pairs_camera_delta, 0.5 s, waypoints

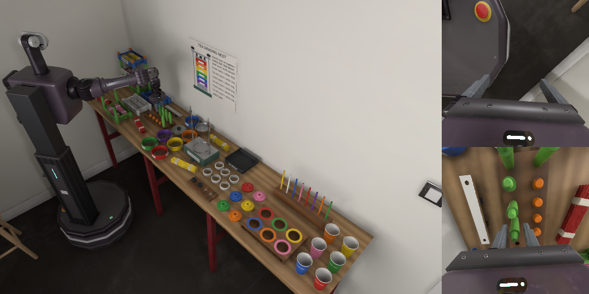R -444 -279 2193, 1 75 66, -73 45 -51, 34. L -1239 254 2305, 0 75 66, -98 -13 16, 110. Base. Camera 2101, 0 -75 -66

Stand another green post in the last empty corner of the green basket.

R: position x=+0 y=+0 z=+0 rotation rx=+0.1 ry=+0.0 rz=-0.1 grip=-34 | L: position x=+0 y=+0 z=+0 rotation rx=+0.1 ry=+0.0 rz=-0.1 | base forward=+0 left=+0 turn_left=+0.0
